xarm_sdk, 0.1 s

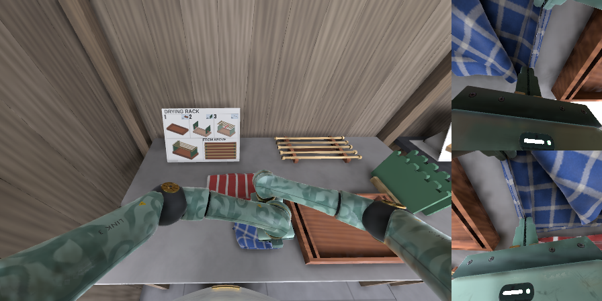R 402 -175 35, 0 -21 -98, -3 98 -21, 2. L 292 -179 36, 2 -20 -98, 2 -98 20, 2. Base. Head 0 44. Camera 117 0 665, 72 0 -69, 0 -100 0
right.set_servo_cartesian([402.1, -174.5, 35.2, -168.1, -0.2, -178.6])
right.set_gripper_position(14)
left.set_servo_cartesian([292.4, -179.0, 35.7, 168.5, -0.9, 1.1])
left.set_gripper_position(13)
base.move(0.0, 0.0, 0.0)
head.move(0.0, 44.0)

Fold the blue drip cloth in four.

right.set_servo_cartesian([402.4, -174.6, 35.0, -168.1, -0.2, -178.6])
right.set_gripper_position(153)
left.set_servo_cartesian([292.8, -178.1, 35.5, 168.5, -0.8, 1.0])
left.set_gripper_position(152)
